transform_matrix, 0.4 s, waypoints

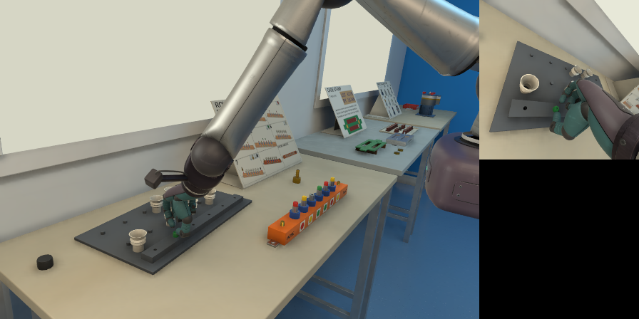R 601 218 31, 0 0 -100, 93 -37 0, 12, tips 18 28 107, 17 66 108, 7 44 74, -10 40 66, -21 39 59. Base. Camera 129 728 418, 51 -81 -29, -84 -55 6
matrix: 0.370 0.929 0.000 0.601 0.929 -0.370 0.000 0.218 0.000 0.000 -1.000 0.031; gripper: 0.012; thumb: 0.018 0.028 0.107; index: 0.017 0.066 0.108; middle: 0.007 0.044 0.074; ring: -0.010 0.040 0.066; little: -0.021 0.039 0.059
base: 0.000 0.000 0.000

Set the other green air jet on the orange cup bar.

matrix: 0.370 0.929 0.000 0.601 0.929 -0.370 0.000 0.217 0.000 0.000 -1.000 0.018; gripper: 0.004; thumb: 0.018 0.033 0.106; index: 0.019 0.061 0.108; little: -0.022 0.040 0.059
